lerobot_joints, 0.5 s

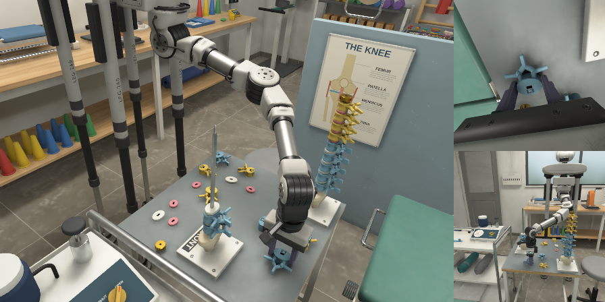R joints -6 80 103 57 92 74 37, 834 -250 740, 1 1 -100, -100 -1 -1, 47. Torso joints 651. Base. Camera 977 -780 1407, -44 70 -56, 83 56 5
{"j1.pos": -5.9, "j2.pos": 80.4, "j3.pos": 103.0, "j4.pos": 57.3, "j5.pos": 91.8, "j6.pos": 74.0, "j7.pos": 36.7, "grip.pos": 43, "t1.pos": 651.1, "forward.pos": 0.0, "left.pos": 0.0, "turn_left.pos": 0.0}

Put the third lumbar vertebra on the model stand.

{"j1.pos": -6.8, "j2.pos": 82.7, "j3.pos": 102.1, "j4.pos": 59.6, "j5.pos": 90.8, "j6.pos": 76.0, "j7.pos": 35.7, "grip.pos": 36, "t1.pos": 651.2, "forward.pos": 0.0, "left.pos": 0.0, "turn_left.pos": 0.0}
